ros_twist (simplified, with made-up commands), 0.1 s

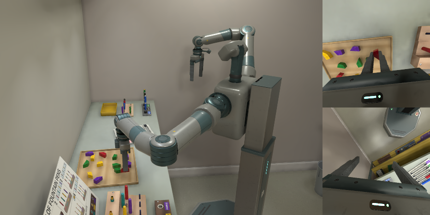R 469 -357 304, 0 0 -100, 0 100 0, 128. L 386 543 58, 0 0 -100, -72 70 0, 19. Base. Camera -452 1459 886, 52 -77 -38, -83 -56 0

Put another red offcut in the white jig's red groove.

right_twist: {linear: {x: 0.000, y: 0.000, z: 0.000}, angular: {x: 0.00, y: 0.00, z: 0.00}}
right_gripper: {position: 0.128}
left_twist: {linear: {x: 0.116, y: -0.129, z: 0.024}, angular: {x: -0.01, y: -0.01, z: -0.55}}
left_gripper: {position: 0.000}
cmd_vel: {linear: {x: 0.000, y: 0.000}, angular: {z: 0.00}}
